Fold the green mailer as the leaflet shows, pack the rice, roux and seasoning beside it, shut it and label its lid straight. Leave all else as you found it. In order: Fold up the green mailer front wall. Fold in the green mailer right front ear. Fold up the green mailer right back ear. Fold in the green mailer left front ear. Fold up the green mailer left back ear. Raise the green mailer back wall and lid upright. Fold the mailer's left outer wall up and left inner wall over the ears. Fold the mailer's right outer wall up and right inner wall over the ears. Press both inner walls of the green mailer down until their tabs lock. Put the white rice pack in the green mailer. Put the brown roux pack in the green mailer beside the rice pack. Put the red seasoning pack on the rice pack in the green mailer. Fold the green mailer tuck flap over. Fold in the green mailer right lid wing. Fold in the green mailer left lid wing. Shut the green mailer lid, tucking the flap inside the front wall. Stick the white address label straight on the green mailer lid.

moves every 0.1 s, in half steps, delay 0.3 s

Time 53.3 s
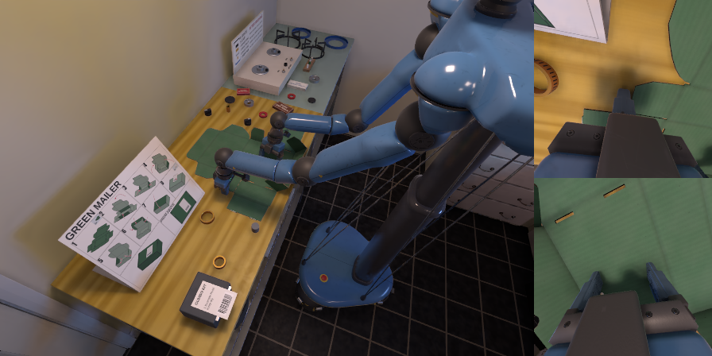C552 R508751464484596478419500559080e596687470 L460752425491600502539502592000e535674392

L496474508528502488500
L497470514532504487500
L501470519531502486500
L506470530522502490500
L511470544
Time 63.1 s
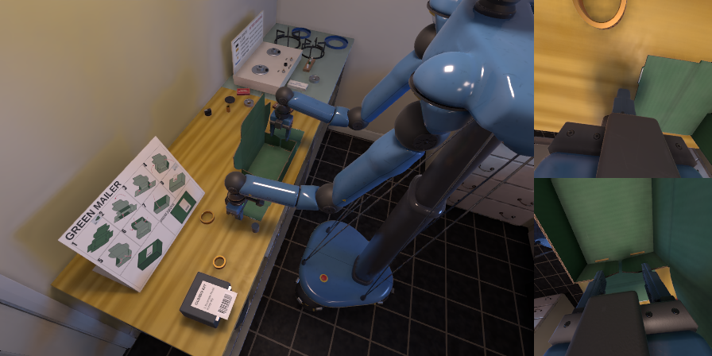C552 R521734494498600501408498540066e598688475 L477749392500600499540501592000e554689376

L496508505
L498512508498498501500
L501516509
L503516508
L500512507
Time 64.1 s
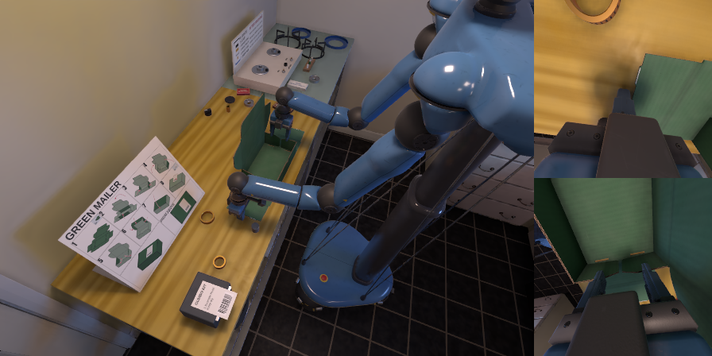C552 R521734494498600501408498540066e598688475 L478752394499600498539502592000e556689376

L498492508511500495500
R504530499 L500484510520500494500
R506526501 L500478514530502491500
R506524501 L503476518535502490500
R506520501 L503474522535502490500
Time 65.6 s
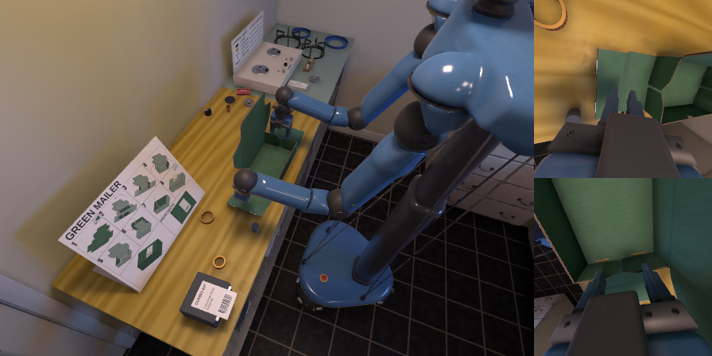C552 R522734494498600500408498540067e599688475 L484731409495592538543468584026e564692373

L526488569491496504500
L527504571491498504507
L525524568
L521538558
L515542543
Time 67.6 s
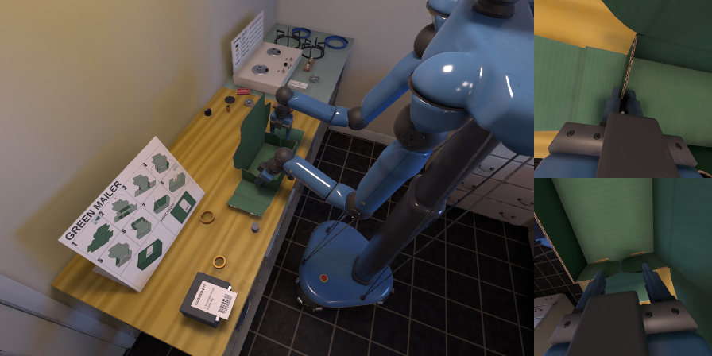C552 R522734494498600500408498540067e599688475 L496746436459589519540499592016e581695374

hold
hold
L499498503
hold
L499500503
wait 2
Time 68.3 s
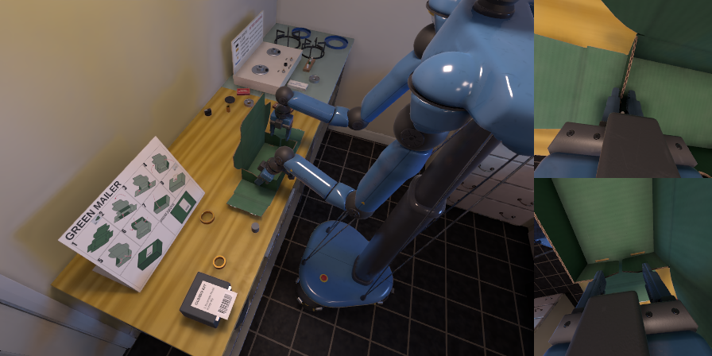C552 R522734494498600500408498540067e599688475 L496745436458589518539500592016e581695374

L501488502
L503470501499502498504
L502448499497502495500
L501434494495500493503
L495438482496502491500
L484456463494502485492
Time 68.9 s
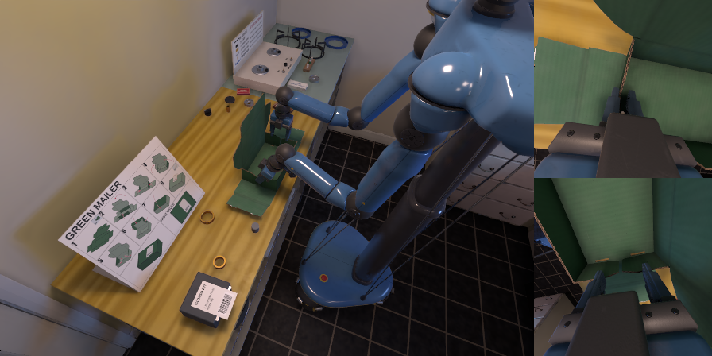C552 R522734494498600501408498540067e599688475 L497740436459590518540500592016e581695374

L469484438492500481500
L459508424491500480488
L455518417491500480500
L455520417490500478495
L457524418490500478500
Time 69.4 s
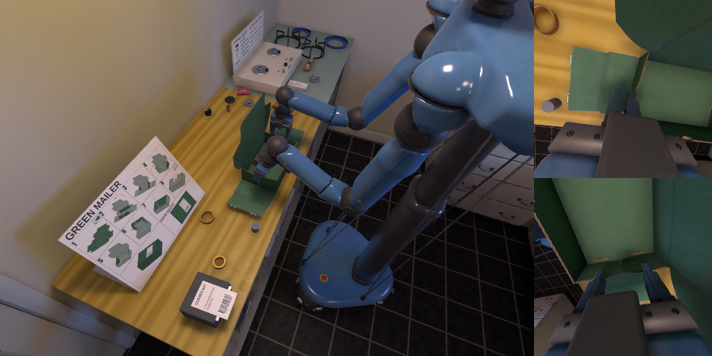C552 R522734494498600500408498540067e599688475 L493729425471595513541500591006e576694376

L460528418488500479500
L464540420485500479500
L469550431486498480500
L481556459491498487500
L494558487
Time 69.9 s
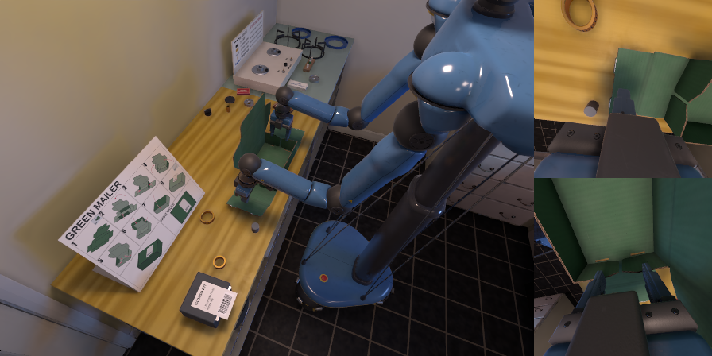C552 R522734494498600500408498540067e599688475 L482736401491600504541500591000e563692376

L499548503
L502532506500500500500
L504514512503500498500
L504500517509500496500
L503488518518500495500
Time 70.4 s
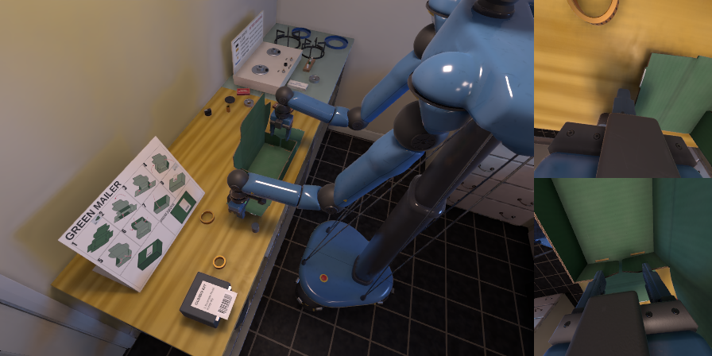C552 R522734494498600501408498540067e599688475 L479749394499600498540502591000e557689376

L503482518529500492500
L503478515532500490500
L503476515535502490500
L506470520534502493500
L508464526533502499517
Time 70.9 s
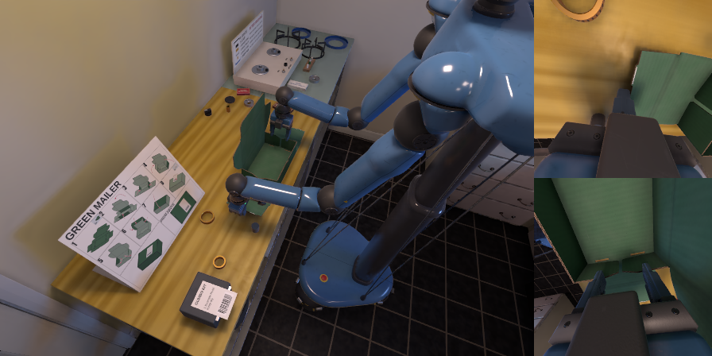C552 R522734494498600501408498540067e599688475 L480747397505599515540484590000e556689375

L511456534523502506500
L513450540510500515538
L512450542499498520500
L512454542492498520540
L512458542486496519540
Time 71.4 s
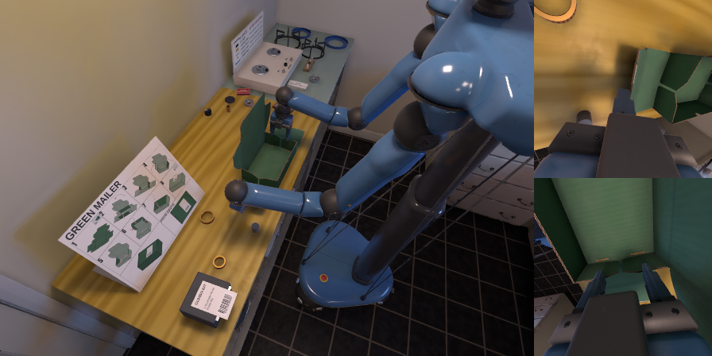C552 R522734494499600501408498540067e599688475 L483737404505591541542461582000e558690372

L514462544483496517540
L519468552485496513535
L525476563489496508532
L527488571489498505500
L527504571490498502510
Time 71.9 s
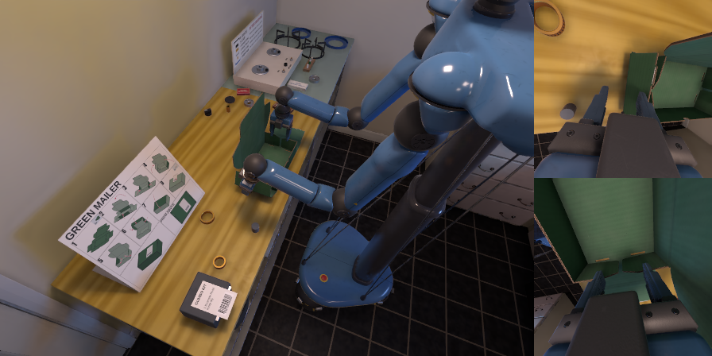C552 R522734494499600500408499540067e598688475 L487725415487594531545478587059e567693374

L524524566
L521540558
L514544544500500500500
L509542530499500503493
L505542521502500506500
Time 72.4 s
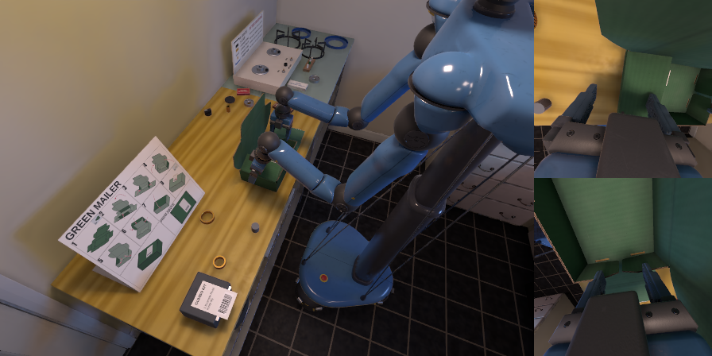C552 R522734494499600500408498540067e599688475 L495725433482596523543486589091e570693379

L503546515503500508473
L501542512505502511500
L500538507505500514464
L496534498503500515500
L495532489501498516472
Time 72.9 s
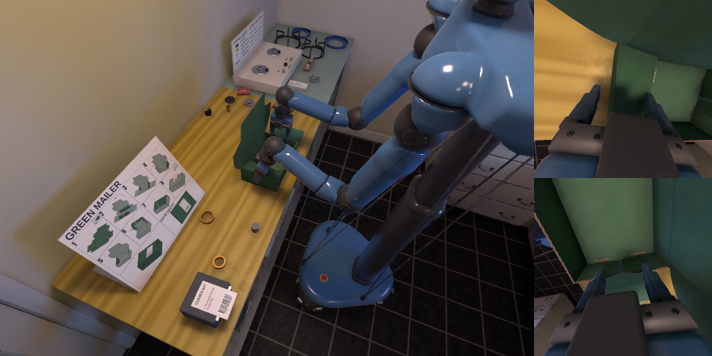C552 R522734494499600500408498540067e599688475 L498737439477594525544487589071e574693379

L493526486497496517500
L495522486492494513490
L496520488489494508490
L496518491486494505500
L497516492
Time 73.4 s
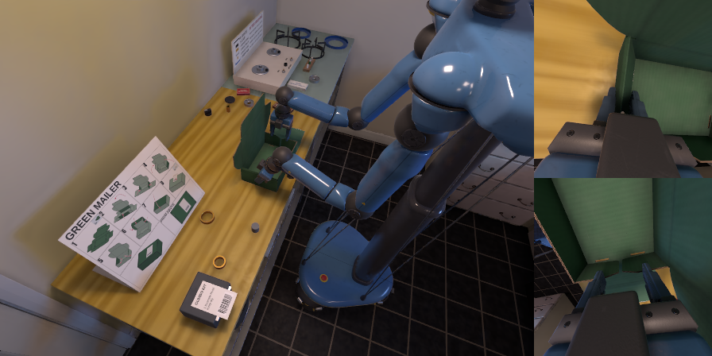C552 R522734494498600501408498540067e599688475 L497743437462589525544493590025e581695374

hold
L498514494496500498495
hold
hold
hold
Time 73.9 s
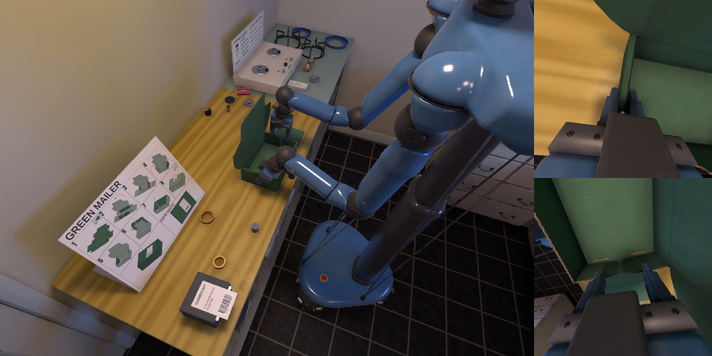C552 R522734495498600500408498540067e599688475 L497744437458589520541499591020e582695374

hold
hold
hold
hold
hold
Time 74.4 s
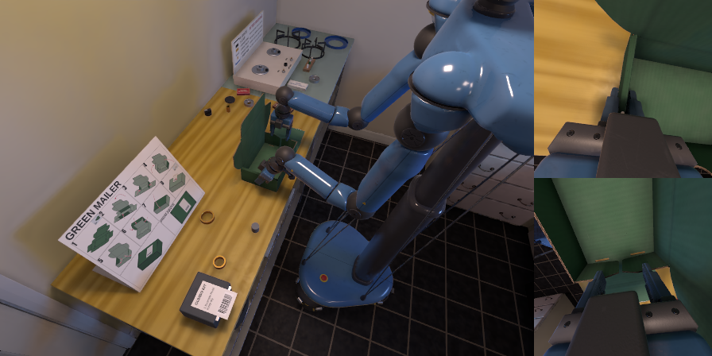C552 R522734495498600500408498540067e599688475 L497744436458589520541499591018e582695373

hold
hold
L499508498497498499491
hold
hold
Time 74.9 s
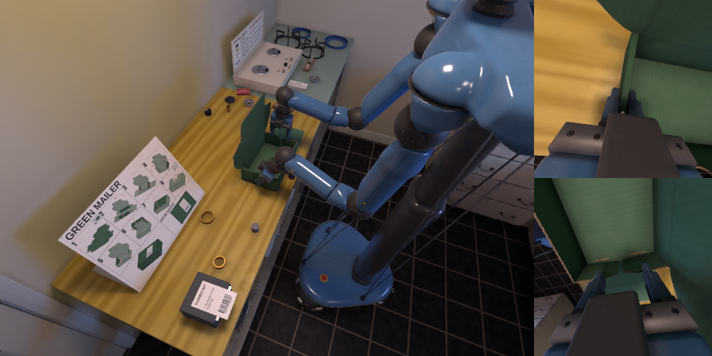C552 R522734495499600500408498540067e599688475 L497744436458589520541499591017e582695373

hold
hold
hold
hold
hold
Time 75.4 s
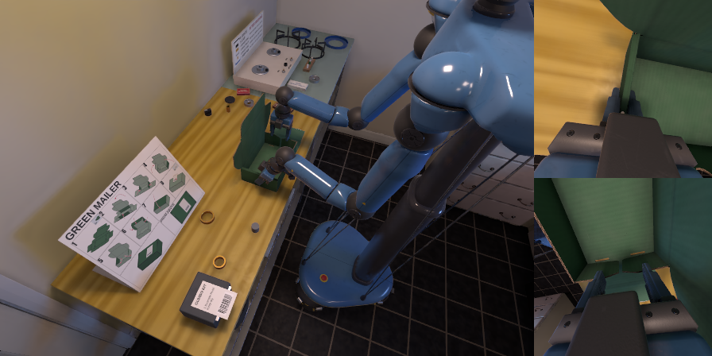C552 R522734495499600501408498540067e599688475 L497744436458589519540500592015e582695373

R504516499 L498508501
R505506497 L498510501
R509490499500504500495 L498512501
R513472508502510506500 L498514501
R512466521502520510486 L500516500
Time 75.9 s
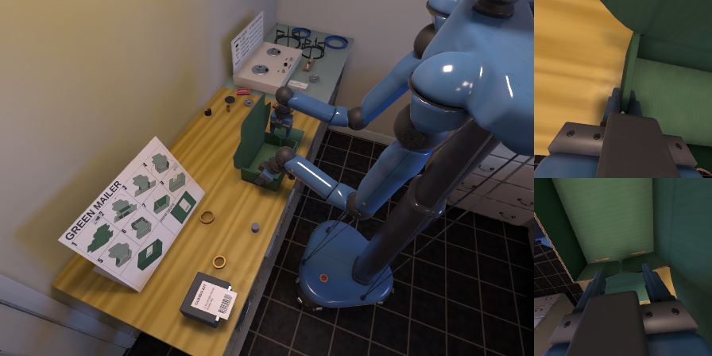C552 R522734495499600501408499540067e599688475 L497745436458589519540500592014e582695373

R512482531501528509500
R512496535501534504480
R514506534499536503500
R514508534498536501494
R514508534497536499500
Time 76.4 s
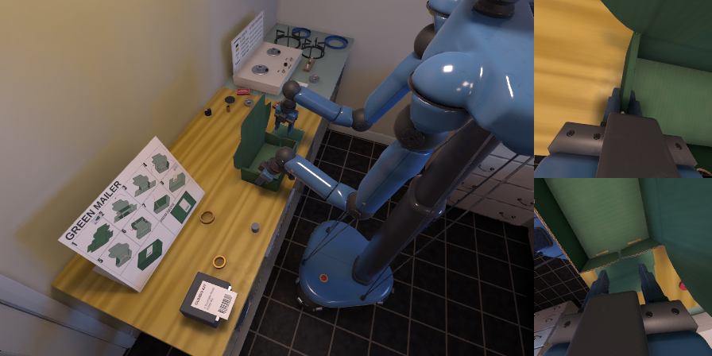C552 R526728499493600503417493555048e603690475 L497745436458589519540500592014e582695373

R514508534497536499493
R514510534497536499500
R514510534497536499493
R514510534497536499500
R512512535497536499495
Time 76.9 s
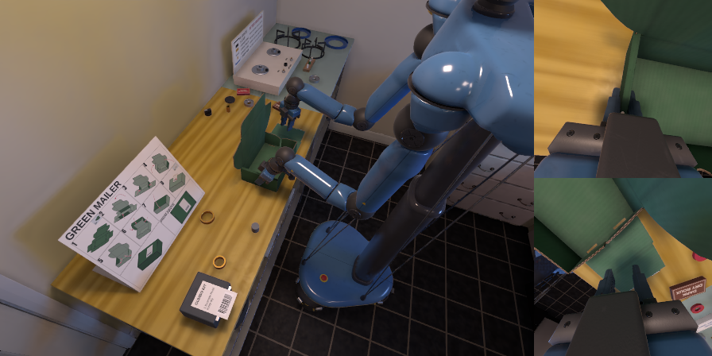C552 R530730508493600503441493580034e606690477 L497745436458589519540500592014e582695373

R512512535497536499500
R511512534499536498495
R510514535499536498500
R510516535499536498496
R511516536498536497500
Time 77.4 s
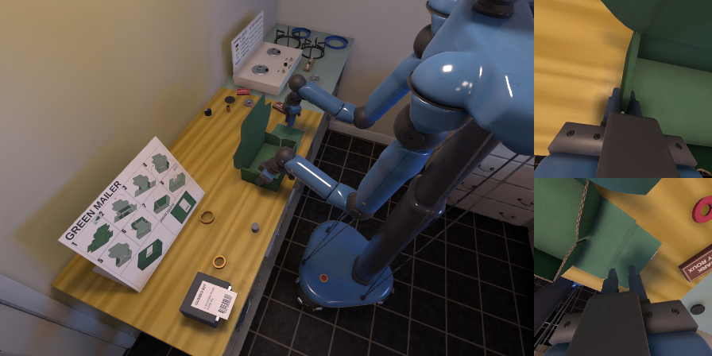C552 R534732517494600503472496596017e607690480 L497745436458589519540500592014e582695373

R509514538498536497496
R508516536499536498500
R510518535499536498500
R510516535499536498500
R510520535498534497492
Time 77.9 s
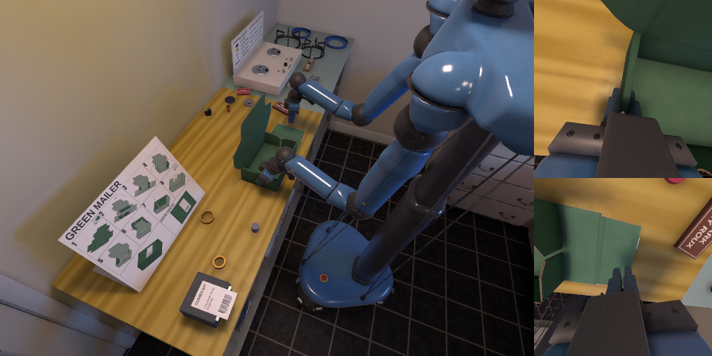C552 R538736527497600502507498600008e606689483 L497745436458589519540500592014e582695373

R509534530498532497500 L498514501
R506544523501524497500
R501546512502512499500
R498536504
hold
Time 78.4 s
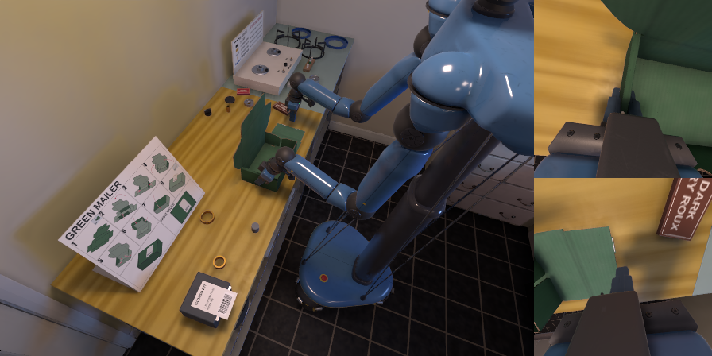C552 R541743535500600501538499592000e605688487 L497745436458589519540500592014e582695373

hold
hold
hold
hold
hold
R500502500
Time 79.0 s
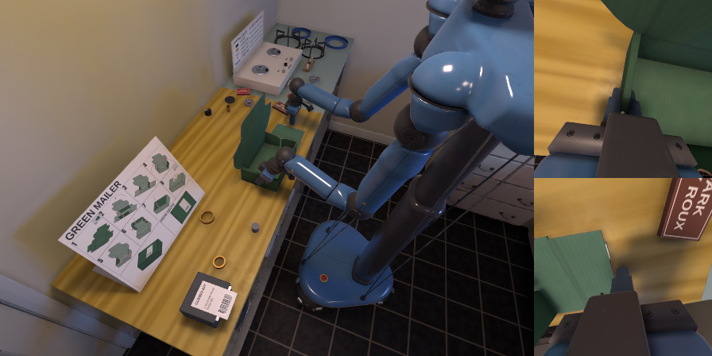C552 R541749536500600502541498591000e605688487 L497745436458589519540500592014e582695373

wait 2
R498500501
hold
R498502501
R498508501
R496514501
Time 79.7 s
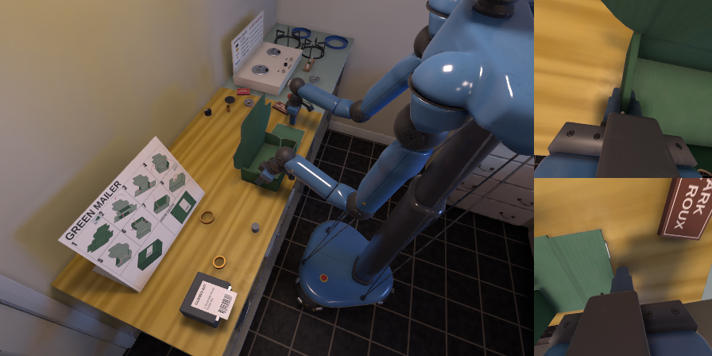C552 R541749536500600502541498591000e605688487 L497745436458589518540500592014e582695373

R494518499499498498500
R494516499
R496510498
R496504498
R495502493
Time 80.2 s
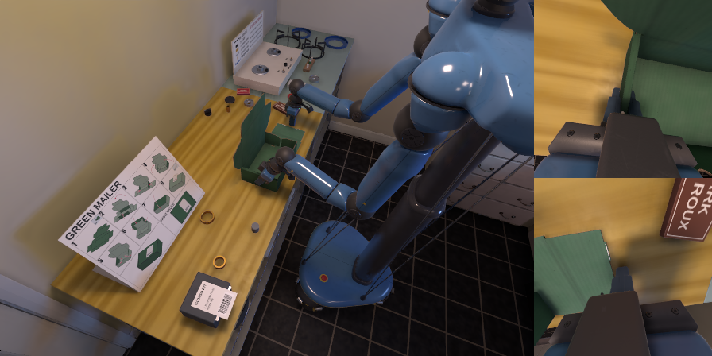C552 R541751535501600502540498592000e604688487 L497745436458589518540500592014e582695373

R493502490
R493502493
R495502496498500501500
R495496496494500502500
R494490495489500505500
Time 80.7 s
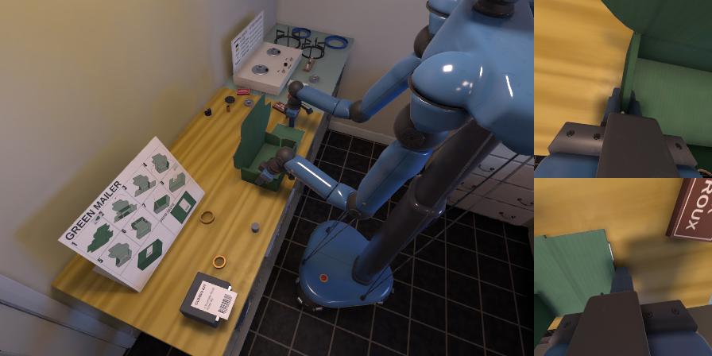C552 R540752534501600502540498592000e604688487 L497745436458589518540500592014e582695373

R494482492481500511500
R492478489474500515500
R490476485468498517500
R490474482468498520510
R486470476470498523506
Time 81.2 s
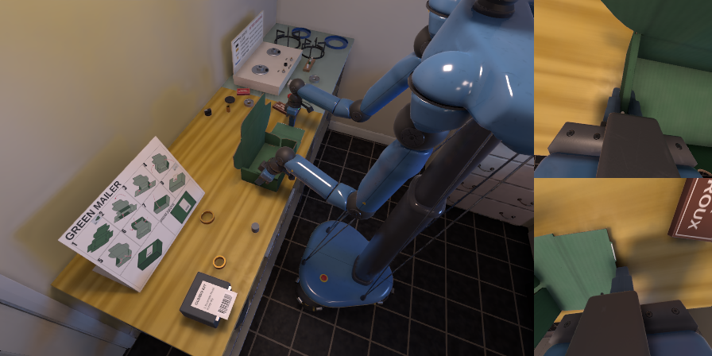C552 R540750533497600494540507591000e605688488 L497745436458589518540500592014e582695373

R483464468476498524520
R480458460488498521500
R479452459503498518540
R479450459514500512500
R478454462520502508540
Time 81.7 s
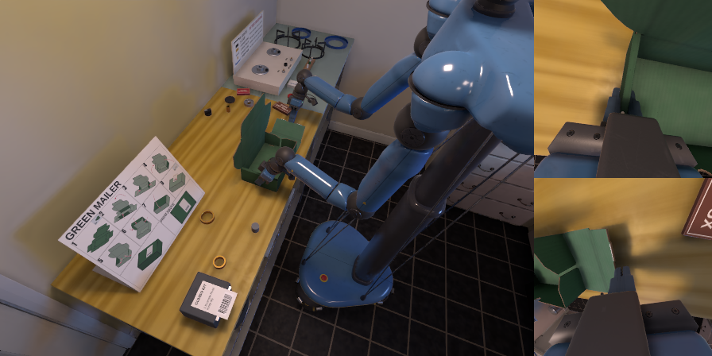C552 R538741529478593470535537586001e608688491 L497745436458589518540500592014e582695373

R478458462524504503533
R478460457524506500531
R472466446518504497500
R469474438512502496514
R466490434509502496500
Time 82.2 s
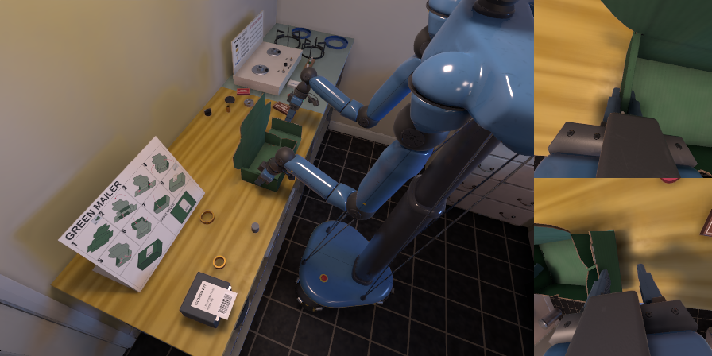C552 R533728518468593483533527590057e613692481 L496745436458589519540500592014e582695373

R466510431507502495505
R469528438503502498500
R473542451
R480546465
R486542476501500502489
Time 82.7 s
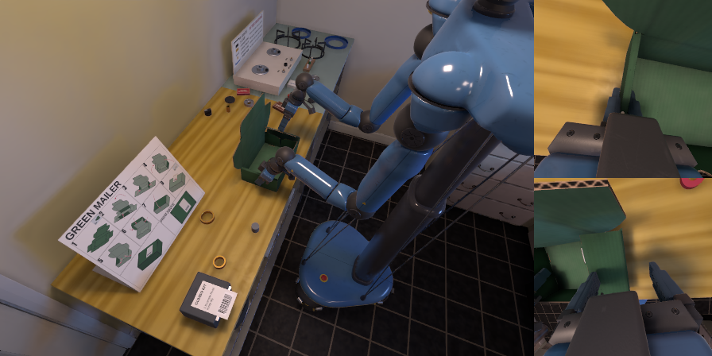C552 R525723501471596497536514592090e612692475 L497745436458589518540500592014e582695373

R490542485503500508500
R492544489504498509468
R495542493505498511500
R497540499506500513468
R503538508509502513500
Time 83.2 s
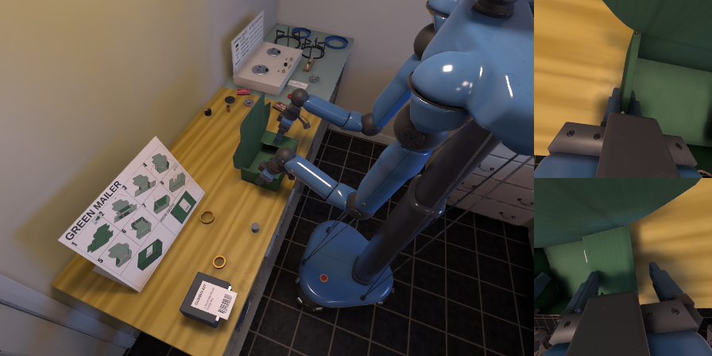C552 R520734491468595498536514592084e614693472 L497745436458589518540500592014e582695373

R505530514511502512490
R505522514508500509491
R502514510505500507500
R500508507
R499504506
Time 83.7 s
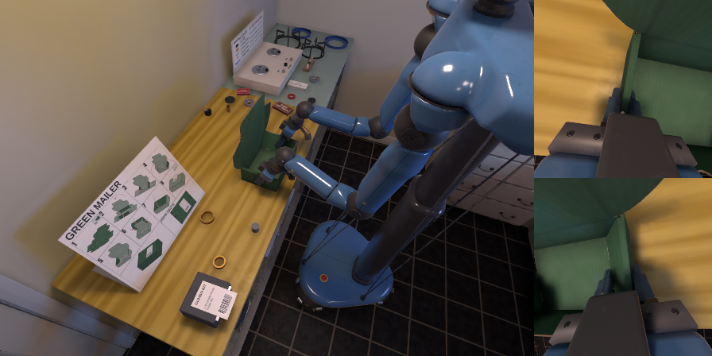C552 R521743492457590506536511593036e623695469 L497745436458589518540500592014e582695373

R499502506502500499500
hold
hold
R500502507503502498500 L499514498497500499500
R502502510508504497500 L497514495494498499510
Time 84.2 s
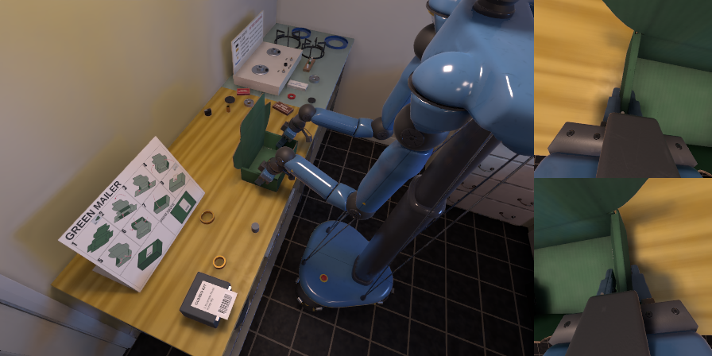C552 R521744493454589507535510593030e625695468 L497745436458589518540500592014e582695373

R504504517513506494500 L495512489493496500506
R509504523516510491500 L493512483490494502516
R512506528519510492500 L491506480488494504500
R514506531520510491500 L491502477488494504508
R516508533520510491500 L489504474490494502500
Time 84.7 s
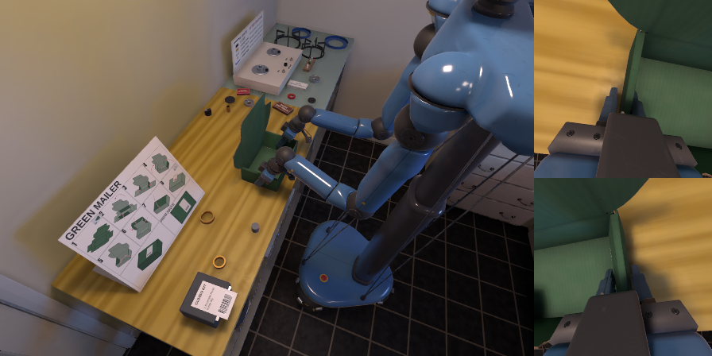C552 R522744494457589514538504592032e625695468 L496746435457589515539503592026e582695374

R513510530516508491500 L491504477492496503500
R512514528 L490506478492496503500
R512518528511504492507 L490510478
R512524528 L491516480
R513532525 L491522480
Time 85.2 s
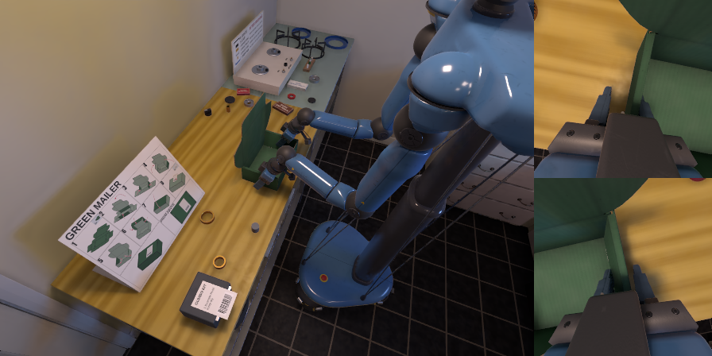C552 R523744495461589524544495590036e624695468 L496746433455589510537508593041e582695374

R512540524 L491528480491496501504
R510550522 L491536480
R510556522509502489500 L492542481
R512558524 L491542480
R513554525 L491544480
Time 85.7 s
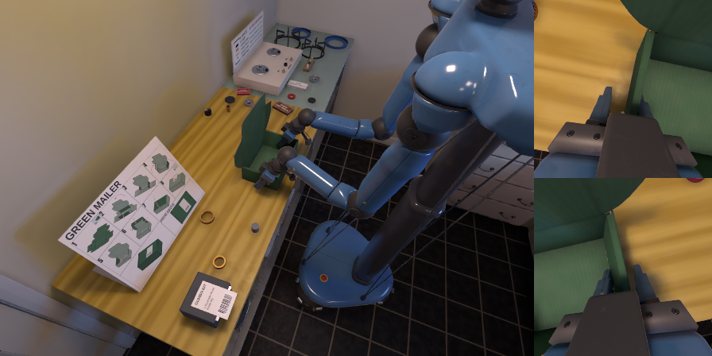C552 R523744495459588525544496590039e624694468 L496746434453588511536507593040e582695374

R513550525 L489542481
R514546527 L489540481
R512544528
hold
hold
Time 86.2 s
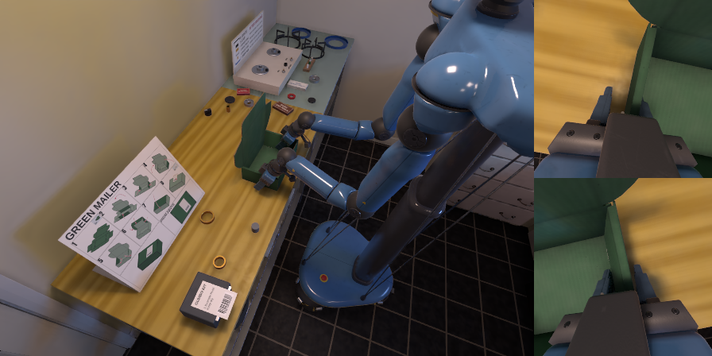C552 R522748494458588524544496590039e624695468 L496748434454588511536507593039e581695374

R513538525 L490538482
R512534524 L490534485
R508526519 L492532489
R506518513 L493526493
R504510509 L493522497
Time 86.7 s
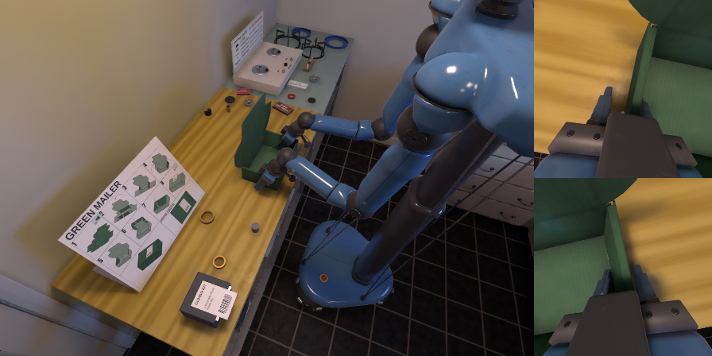C552 R522748494459588524544496590039e624695468 L496748434455588511536507593039e581695374

R501502504 L494518499
R499498503 L494516502
R498494501 L494514502
R499496503
R502498506 L494514502
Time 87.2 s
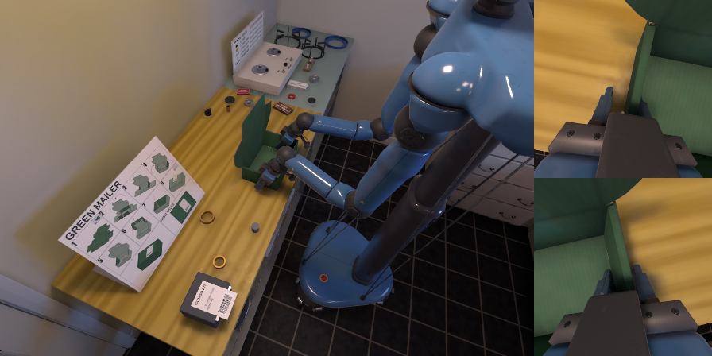C552 R522747494461588527544493589038e624695468 L497748434456589509537509593035e581695375

R502498510
R503496515
R504496519
R505496521
R506496523
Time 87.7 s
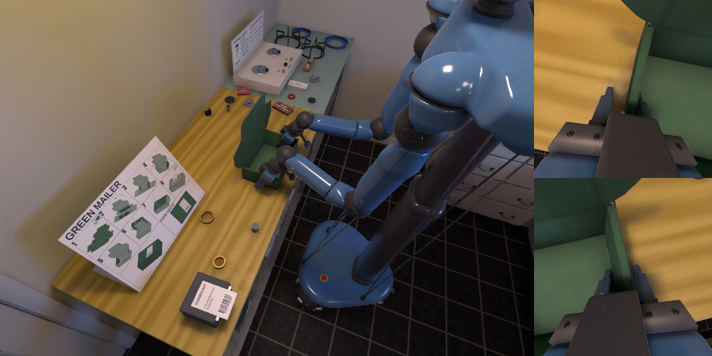C552 R523746495463589527544491589036e624695468 L497748434456589508536509593035e580695375

R508496521
R508494521
R506496523
R505498521
R504498517
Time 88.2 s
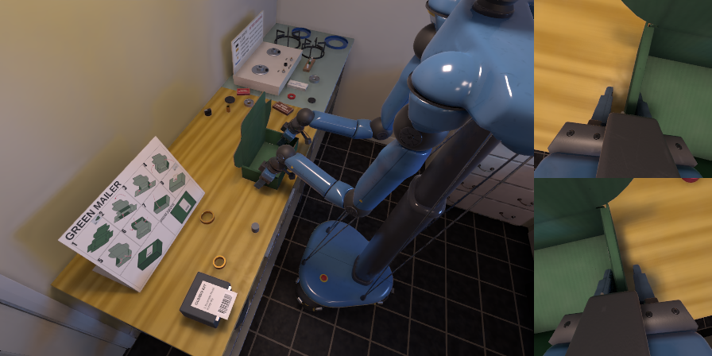C552 R524745498463589527544491589036e624695468 L497748435456589508536509593036e580695376

hold
R501498512
hold
hold
R500502510
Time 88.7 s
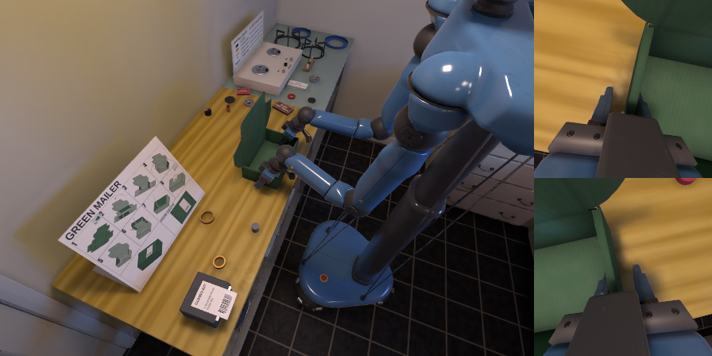C552 R525744500463589527544491589036e624695468 L497748436456589509536509593037e580695376

R500506510 L496516491
R501514509 L496518491
R501518509 L495522489
R500522507 L495524489
R500524507 L494528487
R501530509 L494530487
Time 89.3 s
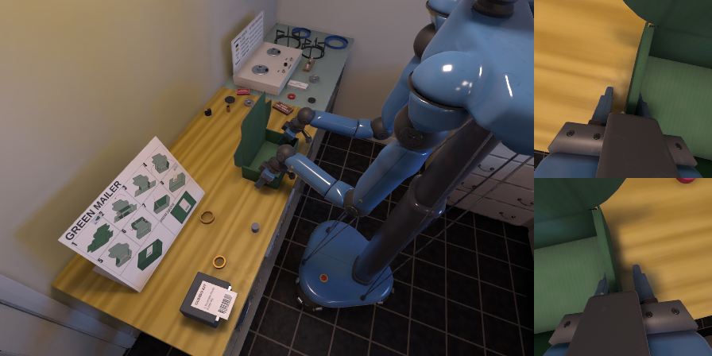C552 R525746500463589528544490589036e624695468 L497748436455589508536510593036e580695376

R501534509 L494532487
R500536510 L494534487
R500536510
hold
hold
